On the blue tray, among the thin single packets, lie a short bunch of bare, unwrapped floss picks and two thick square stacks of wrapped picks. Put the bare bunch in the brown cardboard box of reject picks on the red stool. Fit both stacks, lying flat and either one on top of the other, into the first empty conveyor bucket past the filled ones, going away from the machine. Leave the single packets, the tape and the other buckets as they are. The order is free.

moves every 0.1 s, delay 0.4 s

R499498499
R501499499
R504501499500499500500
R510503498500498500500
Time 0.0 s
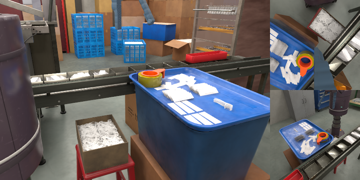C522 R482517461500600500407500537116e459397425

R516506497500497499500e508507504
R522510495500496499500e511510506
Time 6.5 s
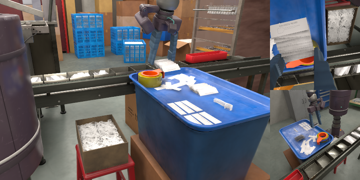C522 R513550468483595527410496457080e496432421

R467497541511501505500
R466497542512501505500
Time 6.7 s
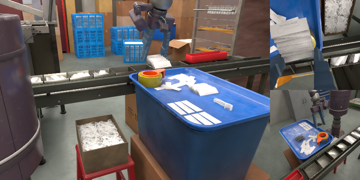C522 R505547477479591535410495458080e493431423

R466497541512501505500
R467500542511501505500
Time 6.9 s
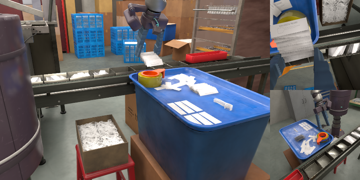C522 R497546489474586544410495458080e491433427

R468503541510501505500
R470507538509502504500
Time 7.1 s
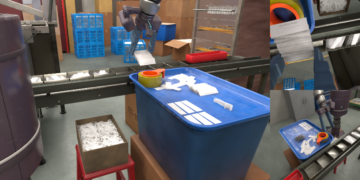C522 R491546496472582550409495458080e490434428

R473511535508502503500
R477514529506501502500
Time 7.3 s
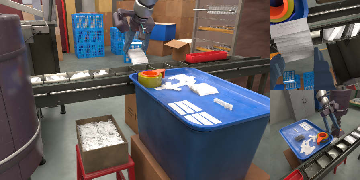C522 R484546505469577557409495458080e488437431

R483514522504501501500
R489510514503501500500
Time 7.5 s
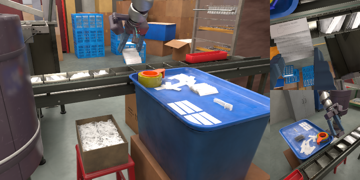C522 R477547514467571562409494458080e486442435

R492507508
R496503503
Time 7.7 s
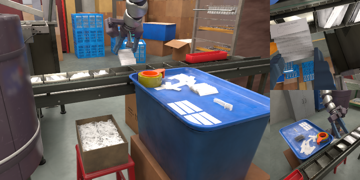C522 R471550522465567565409494458080e483447439

hold
hold
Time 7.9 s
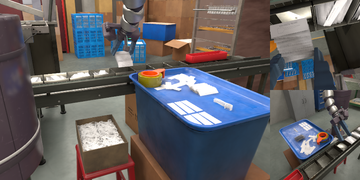C522 R468554527465565567409494458080e480454444

hold
hold
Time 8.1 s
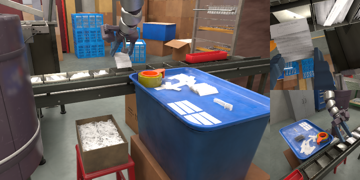C522 R467555528465565567409494459080e479455444

hold
R500499499
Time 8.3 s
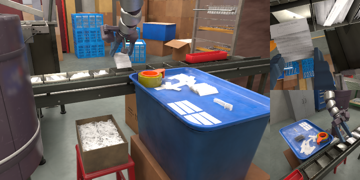C522 R467555528466565568409495459080e479455445

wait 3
R499506498
R500514497
R501520497501500500500
R502522497
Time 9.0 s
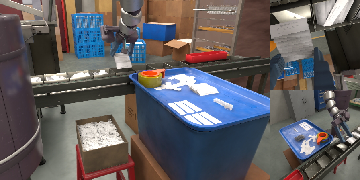C522 R467555528466565568409495459080e479455445

R502519496
R501516496
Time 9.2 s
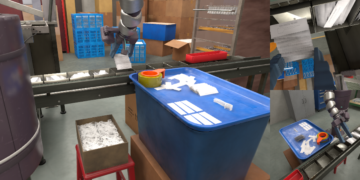C522 R467558527465565567409494459080e479456445

R500511497
R500507498
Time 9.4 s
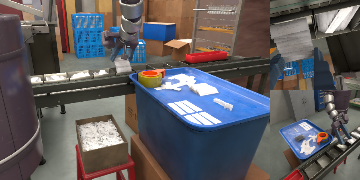C522 R467564527465565568409495459080e480463445

R499503499
R499500499500500500524
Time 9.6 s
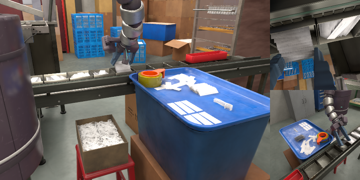C522 R468567526465565568409495459080e480465445

hold
R499498499
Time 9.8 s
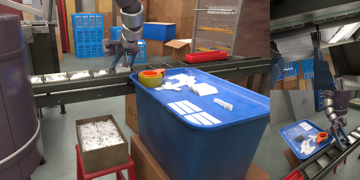C522 R468570526465564568409495459080e480469445

hold
hold
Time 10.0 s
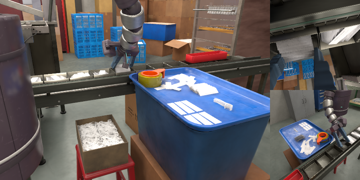C522 R468571526465564568409495459080e480469445

hold
R500489497500500500504
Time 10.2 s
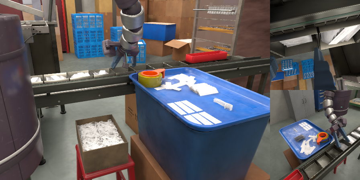C522 R468571526465564568409495458104e480469445

R502478494
R510468490499500499500
R520466485498500497500
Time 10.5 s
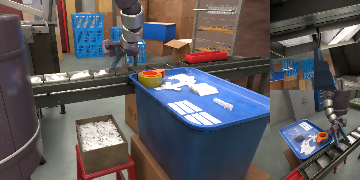C522 R468571526465564568409495458104e480469445

R533475480498501495500
R543488477497501493500
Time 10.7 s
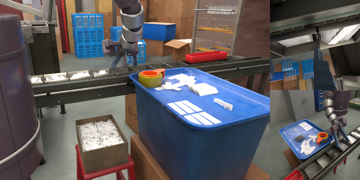C522 R468568525465564568409495459104e481465443

R548496474496501492500
R548498475496501492500
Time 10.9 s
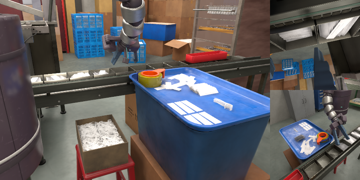C522 R470563523466565568409495459104e482461442

R547498476497501491500
R547498476497502491500
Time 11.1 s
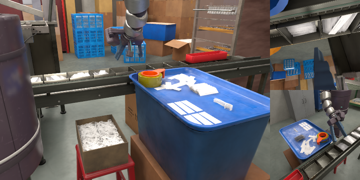C522 R476557519469567568408498460108e485455438

R547497477496502491500
R548498477496502491500
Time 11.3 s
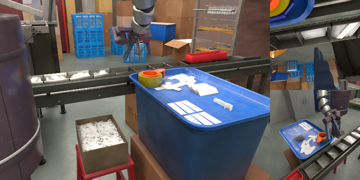C522 R488556513474571566408502461108e489452433

R549499476497502491500
R548500475497502491500
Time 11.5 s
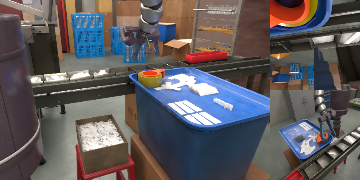C522 R498556508479574564408507461108e493451429

R547501475496502491500
R547502475496502491500
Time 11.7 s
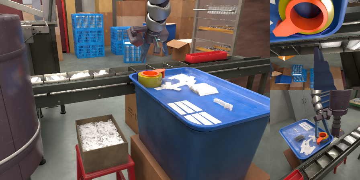C522 R511556501486577562408513462108e498449425

R547503476497502491500e515506488
R547505475497503491500e515508488
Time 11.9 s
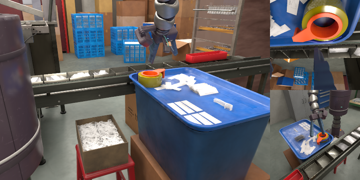C522 R520556497490579561409517463108e500449423

R547505476497503491500e514510488
R548504477497502490500
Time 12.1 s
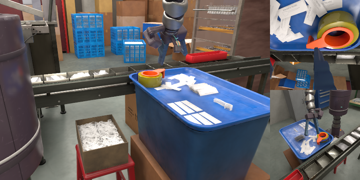C522 R531557492496581559409522464108e503450420

R547505476497502490500
R547507476497503491500
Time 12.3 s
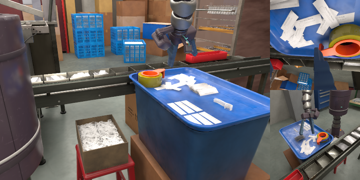C522 R541558486501583556410526464108e506451417

R545507477497503491500
R543507478497502491500
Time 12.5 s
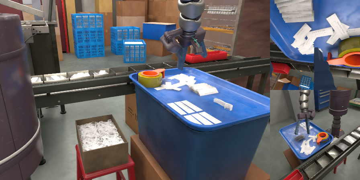C522 R555560480509584554412532465108e511454413

R536506482498502492500
R529505486498502493500
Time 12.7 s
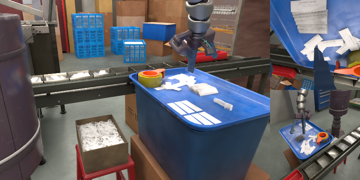C522 R562561475513584552414536464108e513456412

R520503489499501495500
R512502493499501497500
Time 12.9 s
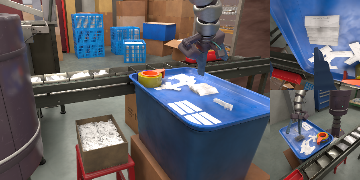C522 R575564469521585549416541465108e517463408

R506499496500501498500
hold
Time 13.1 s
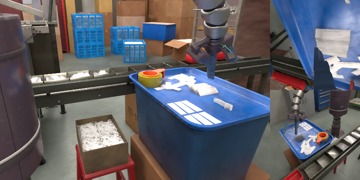C522 R583565465525585547417544465108e518467407

hold
R499497500
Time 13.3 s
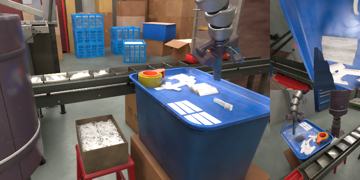C522 R586567463527584546418545465108e519469406

hold
hold
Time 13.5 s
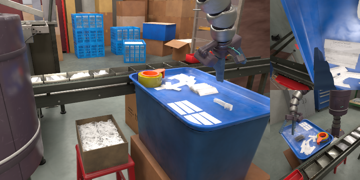C522 R588567463528584546418546465108e519470406

R499497500
R499497501
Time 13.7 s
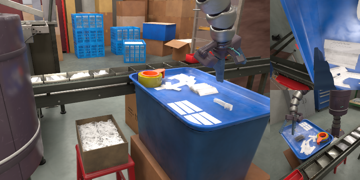C522 R588567462528584546418546465108e519470406

hold
hold
hold
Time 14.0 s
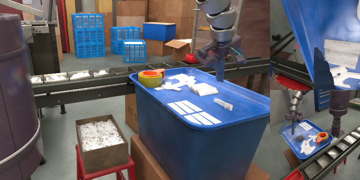C522 R588567462529584546419547466108e519469406

R497502506500499500500
R496507514
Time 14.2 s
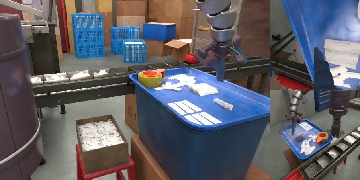C522 R588566463529584546419547466108e519469406

R496512520500498499500
R497515521
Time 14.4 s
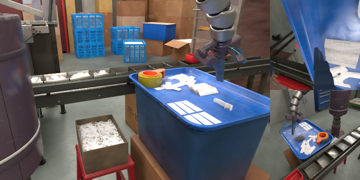C522 R588567463529584546419547465108e519470406

R497517514
R496515505501499500500
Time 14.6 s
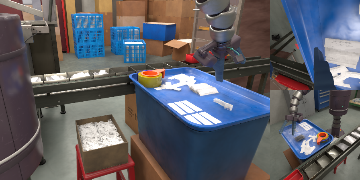C522 R588568465528584546419546465108e519471407

R490511496499499502500
R485502493498500504500
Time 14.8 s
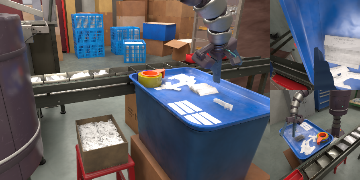C522 R587572470527584546419546463108e517479411

R483498493498500505500
R486497493499500504500
